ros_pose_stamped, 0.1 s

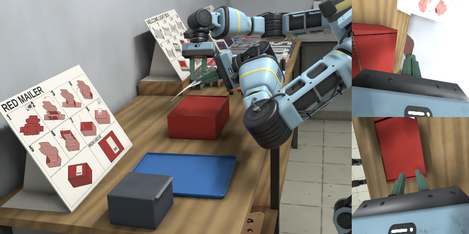R 610 -89 153, -3 43 -90, 100 4 -2, 28. L 551 91 186, 93 0 -36, 36 1 93, 0. Base. Camera 180 1464 541, 30 -90 -31, -95 -30 -6
right_pose: {position: {x: 0.6097, y: -0.0889, z: 0.1527}, orientation: {x: -0.678, y: -0.701, z: -0.145, w: 0.164}}
right_gripper: {position: 0.0284}
left_pose: {position: {x: 0.5507, y: 0.0910, z: 0.1858}, orientation: {x: 0.580, y: 0.586, z: 0.397, w: 0.403}}
left_gripper: {position: 0.0002}
base: {forward: 0.0000, left: 0.0000, turn_left: 0.000}

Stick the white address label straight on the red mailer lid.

right_pose: {position: {x: 0.6095, y: -0.0887, z: 0.1533}, orientation: {x: -0.678, y: -0.701, z: -0.145, w: 0.165}}
left_pose: {position: {x: 0.5519, y: 0.0303, z: 0.1831}, orientation: {x: 0.580, y: 0.586, z: 0.397, w: 0.404}}
left_gripper: {position: 0.0000}
base: {forward: 0.0000, left: -0.0001, turn_left: 0.000}
